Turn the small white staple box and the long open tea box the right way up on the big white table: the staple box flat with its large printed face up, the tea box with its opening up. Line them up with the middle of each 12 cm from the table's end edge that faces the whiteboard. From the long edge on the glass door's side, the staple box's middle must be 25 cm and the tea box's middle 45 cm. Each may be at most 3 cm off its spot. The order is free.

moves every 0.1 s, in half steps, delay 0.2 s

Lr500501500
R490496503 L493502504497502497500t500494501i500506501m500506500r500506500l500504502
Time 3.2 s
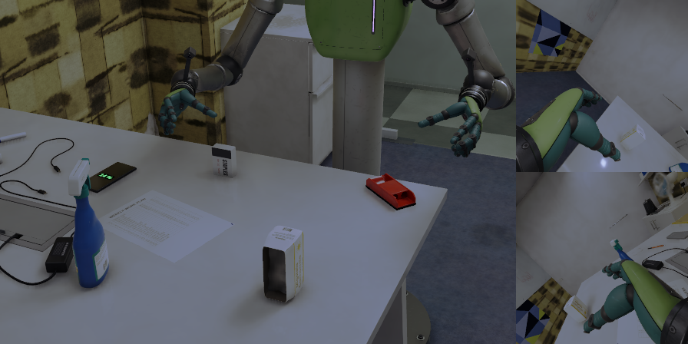C528 R454687671559518421422486439096t515488623i521606624m504606625r487607622l472604602e470705802 L592683627413529461459501591096t515512623i521394624m504394625r487393622l472396602e659705738

R474488510 L483504512494506494500t500489501i500511501m500511500r500511500l500508504
R456480518 L469508522488512489500t500486503i500508502m500506500r500506500l500505502
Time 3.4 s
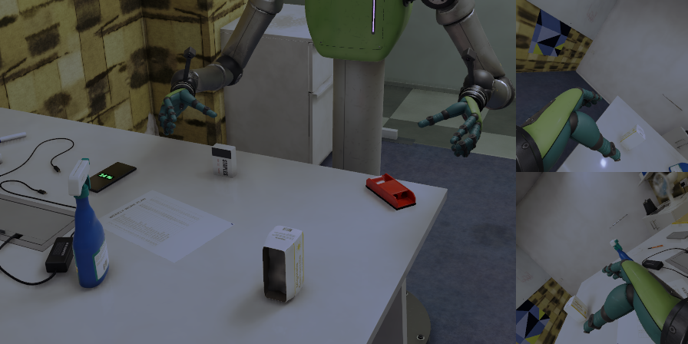C528 R453686671559518421422486439096t515488623i521606624m504606625r487607622l472604602e469705802 L592683627413529461460502591096t515511623i521396625m504395625r487395622l472396603e659705738

R442474523 L458510532484516484500t500498500i500501500m500501500r500501500l500498499
R444476522 L449512537482518483500t500499500i500502500m500503500r500503500l500499500
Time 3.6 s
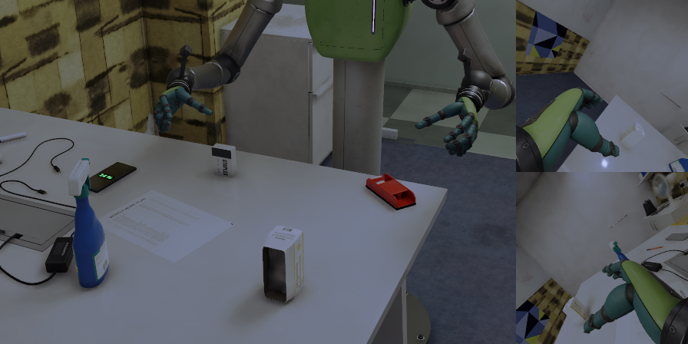C528 R448684673559518421422486439096t515488623i521606624m504606625r487607622l472604602e466702803 L589684630412531463464507593084t515502625i521404626m504402625r487402622l472402605e660705739

R456482518 L441514540479522481500t500487500i500508500m500505500l500503502
R474490510 L442514542479522480500t500500499i500500499m500502500r500502500l500499499
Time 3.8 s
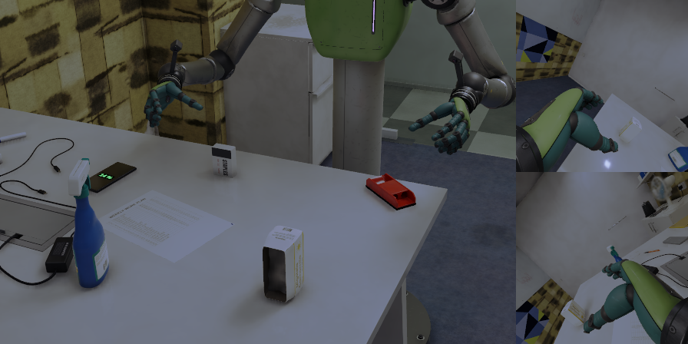C528 R442682676559518421422486439096t515488623i521606624m504606625r487607622l472604602e463700804 L583686634412535467471516594085t515502625i521403626m504401625r487401622l472399604e662704740

R490496503 L444514541479522480500t500494500i500502500m500502500r500501500l500501500
L442514542479522480500t500507499i500497499m500499500l500502501
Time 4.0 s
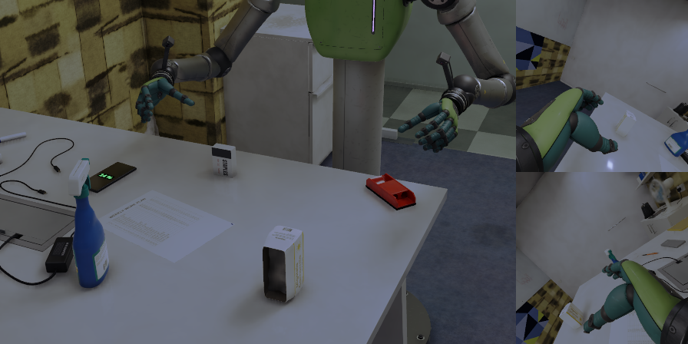C528 R439680677559518421422486439096t515488623i521606624m504606625r487607622l472604602e462699805 L577687639413539471480526595072t515494625i521408626m504405625r488404622l472402606e663703740

L442514542479522480500i500499500m500501500l500502501
L440512542479522480500
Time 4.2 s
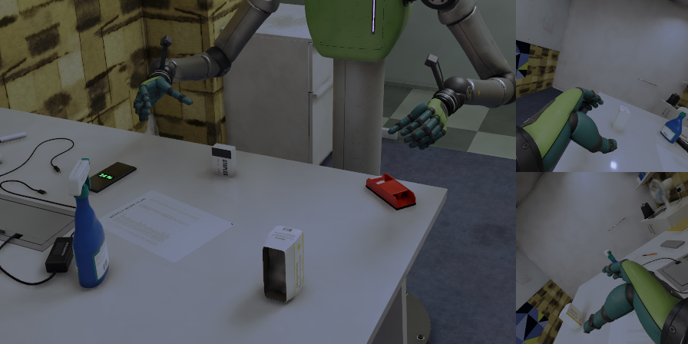C528 R439680677559518421422486439096t515488623i521606624m504606625r487607622l472604602e462699805 L570689643414544475490534593076t515496625i521407626m504405625r488404622l472404606e664702738

R500500500 L442512542479520480500
L444512541479520480500
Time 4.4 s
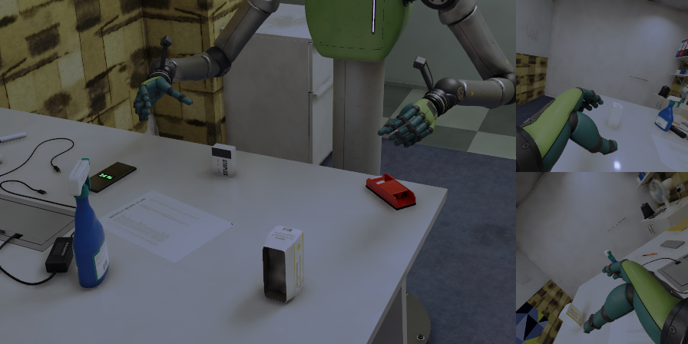C528 R439680677559518421422486439096t515488623i521606624m504606625r487607622l472604602e462699805 L564691648415549478501542591080t515500624i521405625m504405625r488405622l472404607e665702736

L442514542479522480500
L442514542479522480500
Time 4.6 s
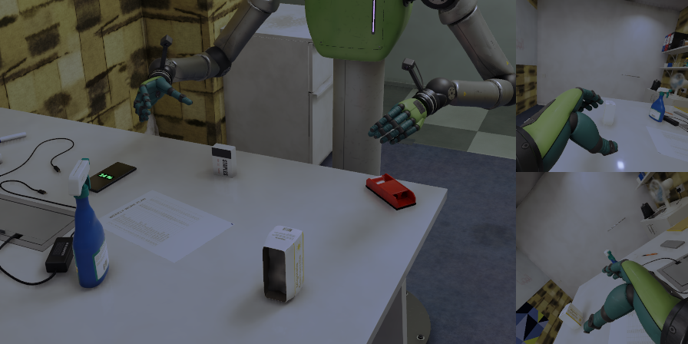C528 R439680677559518421422486439096t515488623i521606624m504606625r487607622l472604602e462699805 L557692653418554480511549586081t515501624i521405625m504405625r488405622l472404607e664702734

L440514542479522480500
L442514542479522480500
